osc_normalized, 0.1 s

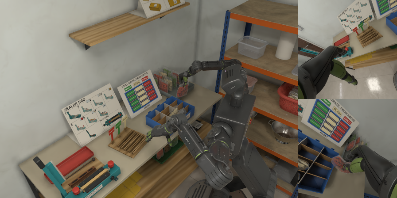R 465 -334 235, -1 0 -100, 95 -30 -1, 2, tips 15 37 125, 21 54 125, 5 54 125, -10 40 66, -21 39 59. L 308 359 345, 0 0 -100, -100 0 0, 96, tips 15 12 123, 21 -106 124, 4 -106 125, -13 -107 122, -28 -104 102. Base. Camera -142 1234 1361, 40 -69 -60, -88 -48 -4

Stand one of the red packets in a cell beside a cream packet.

[-0.032, 0.076, 0.018, -0.008, -0.001, 0.115, 1.00, 0.000, 0.000, 0.000, 0.000, 0.000, 0.000, 0.000, 0.000, 0.000, 0.000, 0.000, 0.000, 0.000, 0.000, 0.000, 0.000, 0.000, 0.000, 0.000, 0.000, 0.000, -1.00, 0.000, 0.000, 0.000, 0.000, 0.000, 0.000, 0.000, 0.000, 0.000, 0.000, 0.000, 0.000, 0.000, 0.000, 0.000, 0.000, 0.000, 0.000]
